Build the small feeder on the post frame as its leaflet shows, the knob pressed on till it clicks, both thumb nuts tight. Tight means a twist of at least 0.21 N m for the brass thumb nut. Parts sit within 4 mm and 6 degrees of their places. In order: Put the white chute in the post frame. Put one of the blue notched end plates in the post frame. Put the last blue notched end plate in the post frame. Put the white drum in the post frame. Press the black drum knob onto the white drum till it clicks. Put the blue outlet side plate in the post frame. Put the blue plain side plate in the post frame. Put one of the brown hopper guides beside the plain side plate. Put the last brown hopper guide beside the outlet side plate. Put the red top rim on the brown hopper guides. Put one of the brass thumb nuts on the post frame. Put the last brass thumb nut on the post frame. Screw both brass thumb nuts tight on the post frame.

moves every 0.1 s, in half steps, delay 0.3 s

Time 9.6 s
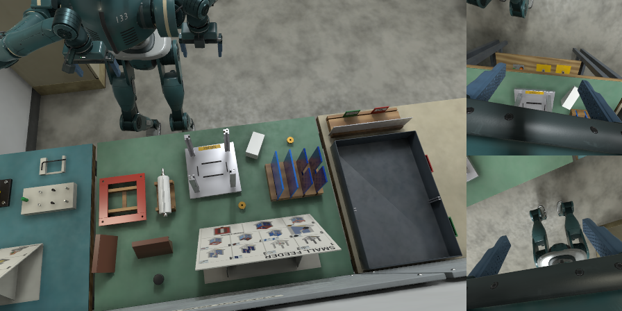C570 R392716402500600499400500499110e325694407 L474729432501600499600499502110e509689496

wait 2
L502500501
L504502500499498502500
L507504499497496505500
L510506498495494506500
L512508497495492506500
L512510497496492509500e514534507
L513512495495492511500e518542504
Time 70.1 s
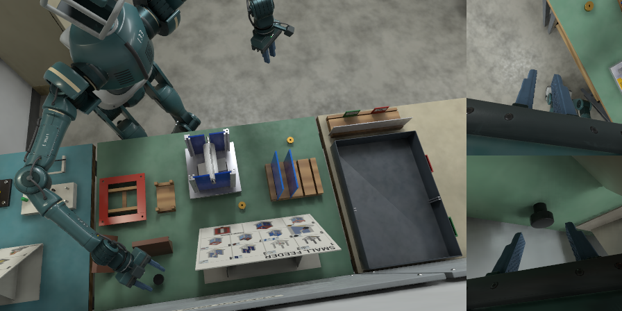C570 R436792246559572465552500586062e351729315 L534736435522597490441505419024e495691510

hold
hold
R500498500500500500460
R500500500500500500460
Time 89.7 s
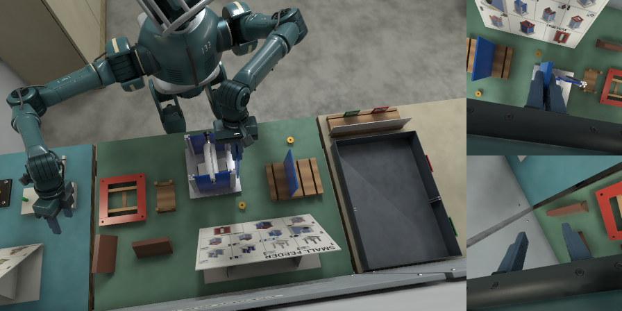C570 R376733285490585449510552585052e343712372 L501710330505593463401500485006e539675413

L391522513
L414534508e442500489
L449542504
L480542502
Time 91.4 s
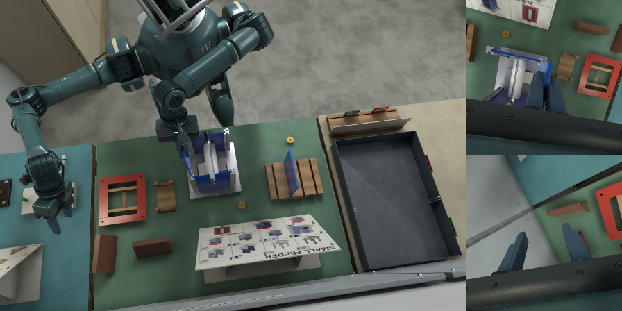C570 R376734285490585449510552585052e343712372 L465720334506593463401500483006e515673407

L499512501
L500512500
L500510500
hold
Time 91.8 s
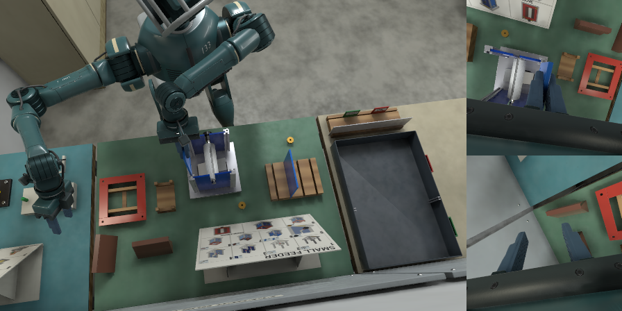C570 R376733285490585449510552585052e343712372 L465722334506592463401500483006e516673406

hold
hold
L499524501
L499550501
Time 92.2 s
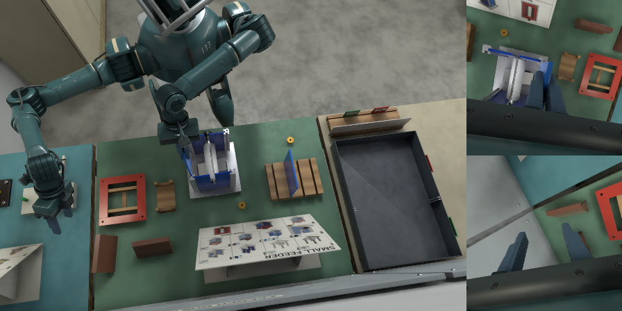C570 R376733285490585449510552585052e343712372 L465724334506592462401500483006e516674406

L501568501
L501572501
L500576503
L500578503
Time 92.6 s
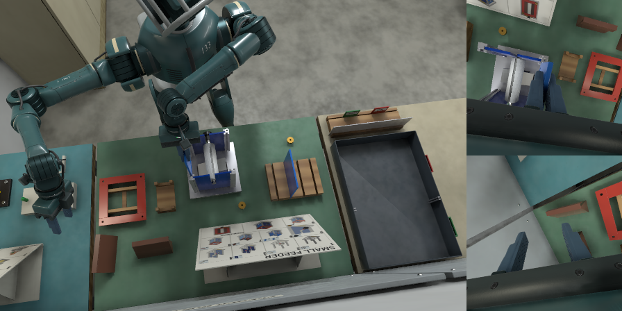C570 R376733285490585449510552585052e343712372 L465731334507592462401500483006e517675405

L500576503
L500574503503500500500
L498574504
L498568504
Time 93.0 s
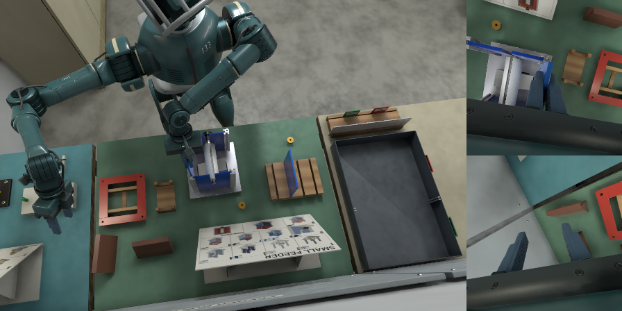C570 R376734285490585449510552585052e343712372 L465747334507592462401500483006e518678402

L498552504
L500532506
L500516506
hold
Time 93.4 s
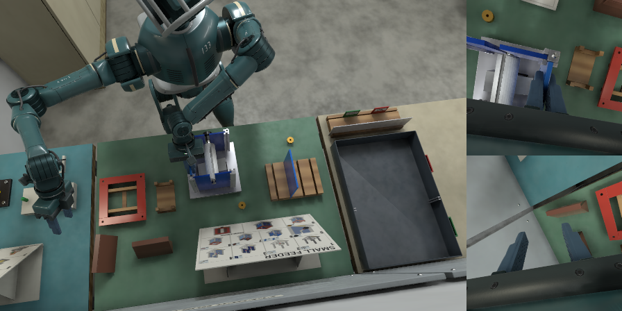C570 R376734285490585449510552585052e343712372 L465762334507592462401500483006e516683398

hold
hold
L500498500500500500500
hold
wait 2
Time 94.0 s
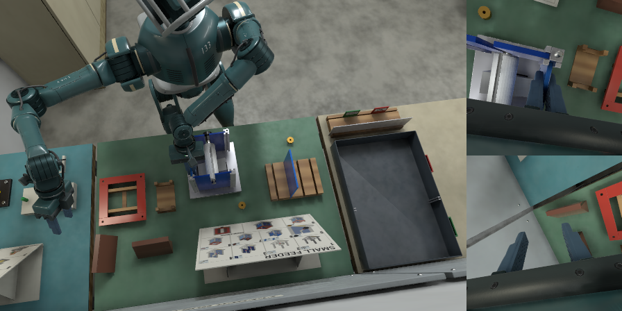C570 R376734285490585449510552585052e343712372 L465765334507592462401500483006e516685397

L501500501500500500518
hold
L500500500
hold
hold
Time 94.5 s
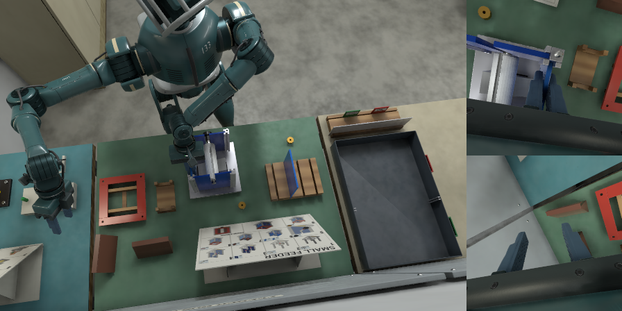C570 R376734285490585449510552585052e343712372 L465765334507592462401500483012e516685397

hold
L499470501
L498436504
L501402501
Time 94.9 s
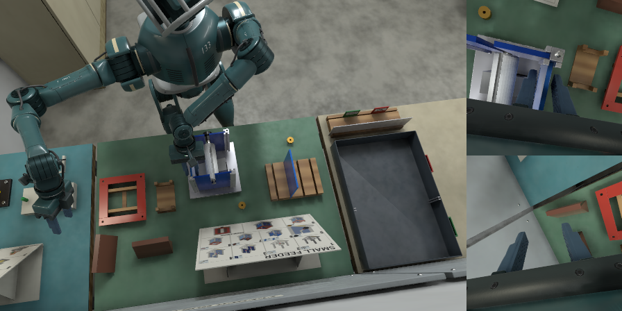C570 R376733285490585449510552585052e343712372 L465765334507592462401500483024e516685397

L504392499503500500508
L518402496
L537426495503500500500
L570450492504500502500
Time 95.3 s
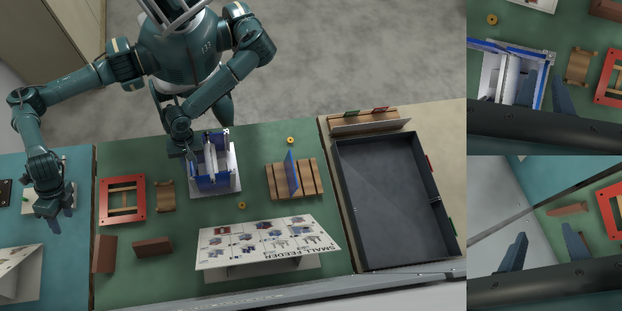C570 R376733285490585449510552585052e343712372 L465750334506592462401500483024e517681400

L599472491506500500500
L620494490507502502500
L626510490508502500500
L630520489508502500500e576522519
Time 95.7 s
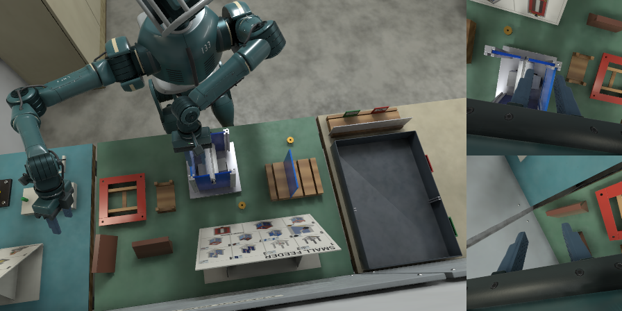C570 R376734285490585449510552585052e343712372 L476736333506594465401500483032e524677404

L628528489510502502500e570526519
L629532490510502502500
L629534490510500502500
L626534490508500500500
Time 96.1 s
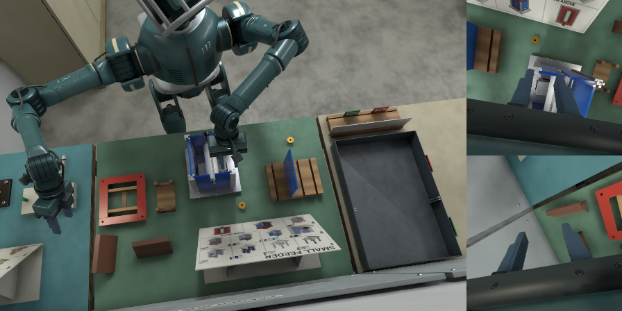C570 R376733285490585449510552585052e343712372 L502738332505595470401500485032e541681408

L628534489508500500500
L628532489506502500500
L622528489506502500500
L605520491
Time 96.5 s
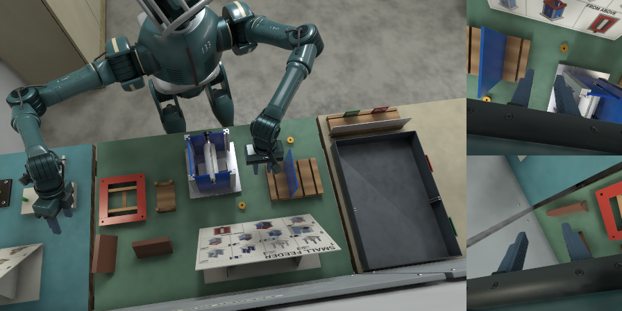C570 R376733285490585449510552585052e343712372 L529745330503597477401500485032e554688411

L577512493503500500500
L543504495
hold
hold
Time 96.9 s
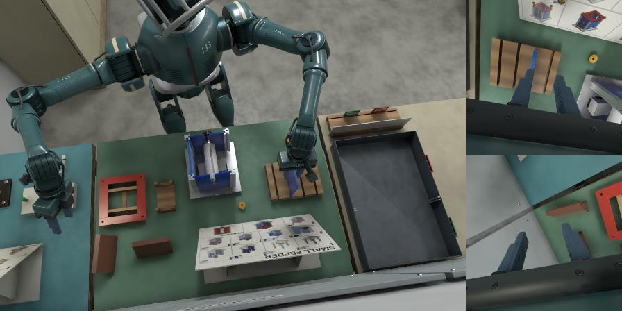C570 R376733285490585449510552585052e343712372 L552750328502598481401499486032e561696412

hold
hold
L499524501
L498548504499498499500
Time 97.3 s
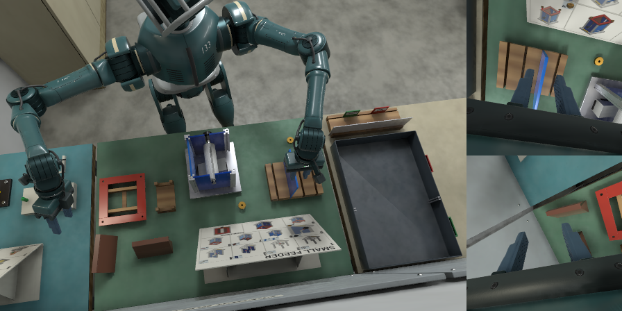C570 R376733285490585449510552585052e343712372 L556751328502598481401499487032e562698412

L500566506e508514500
L500566503
L499556501
L499542501
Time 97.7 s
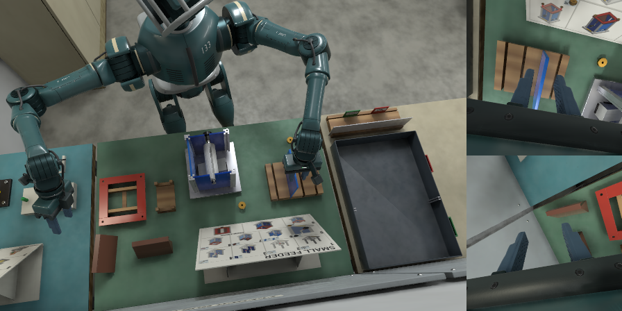C570 R376734285490585449510552585052e343712372 L555757328503598481401500486032e563699412

L500522500
L500508500
L500500500
L500500500500500500468
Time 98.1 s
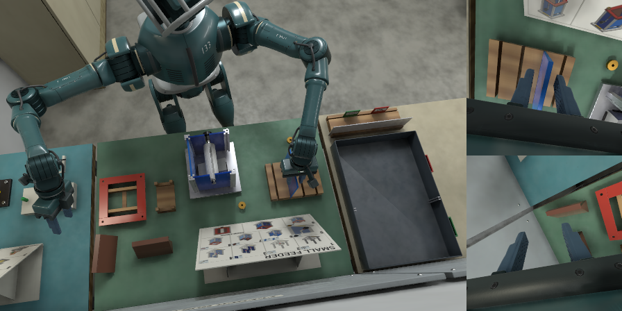C570 R376733285490585449510552585052e343712372 L555768328503598481401500486032e564703412

hold
hold
hold
hold
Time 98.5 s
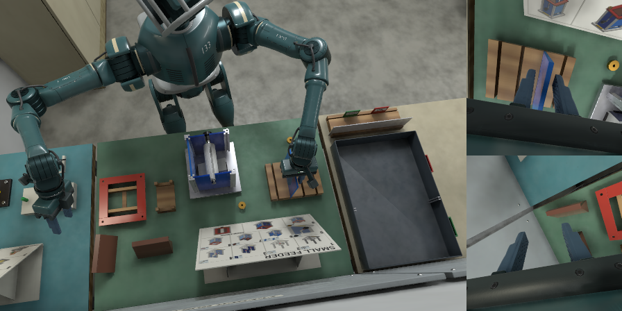C570 R376733285490585449510552585052e343712372 L555768328503598481401500486023e564703412

hold
hold
hold
L500472500
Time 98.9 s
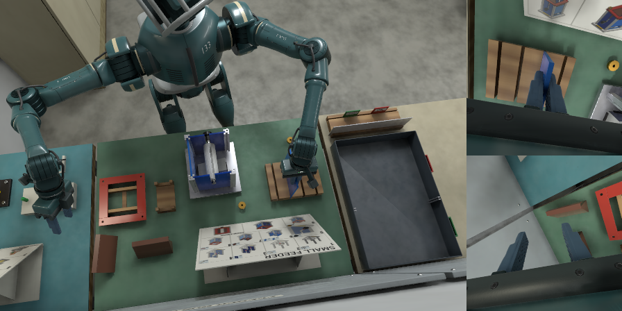C570 R376733285490585449510552585052e343712372 L555768328503598481401500486006e564703412

L499442501
L493410501
L481396507
L462390512
L444394517
